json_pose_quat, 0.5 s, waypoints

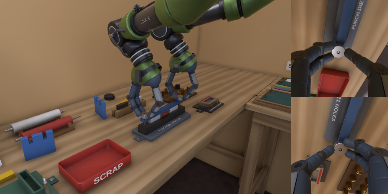R 521 -96 80, 0 1 -100, 92 39 1, 16, tips 0 -18 145, 12 15 146, -12 17 146. L 520 88 80, 0 1 -100, -99 -12 0, 17, tips 0 17 144, 12 -17 146, -12 -17 145. Base. Camera 121 535 368, 62 -69 -37, -75 -67 0
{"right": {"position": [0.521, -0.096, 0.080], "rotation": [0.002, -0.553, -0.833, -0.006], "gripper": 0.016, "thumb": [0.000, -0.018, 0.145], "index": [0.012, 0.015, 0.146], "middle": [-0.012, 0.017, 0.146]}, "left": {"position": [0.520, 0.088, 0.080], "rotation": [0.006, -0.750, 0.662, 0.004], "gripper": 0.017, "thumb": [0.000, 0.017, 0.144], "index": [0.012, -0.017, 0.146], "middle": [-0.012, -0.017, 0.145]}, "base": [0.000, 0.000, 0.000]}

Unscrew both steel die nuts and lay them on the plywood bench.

{"right": {"position": [0.524, -0.098, 0.080], "rotation": [-0.003, 0.074, -0.997, -0.001], "gripper": 0.002, "thumb": [0.000, -0.006, 0.140], "index": [0.012, 0.008, 0.143], "middle": [-0.012, 0.009, 0.144]}, "left": {"position": [0.523, 0.085, 0.081], "rotation": [0.000, -0.994, 0.111, 0.000], "gripper": 0.002, "thumb": [0.000, 0.007, 0.141], "index": [0.012, -0.010, 0.144], "middle": [-0.012, -0.012, 0.144]}, "base": [0.001, 0.000, 0.000]}
